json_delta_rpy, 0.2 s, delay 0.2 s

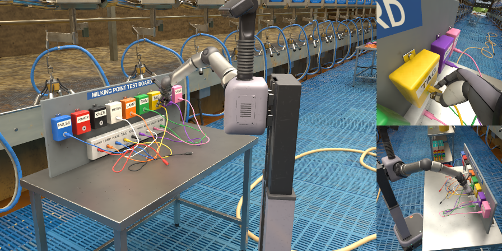R 498 -583 1005, 60 -14 -79, -46 -86 -20, 1, tips 12 31 104, 13 51 105, 6 38 52, -8 36 47. Base. Camera 120 1473 1530, 10 -95 -30, -99 -10 0

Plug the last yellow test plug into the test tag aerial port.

{"arm": {"position": {"x": -2.5, "y": 1.2, "z": -0.4}, "grip": 0.00}}
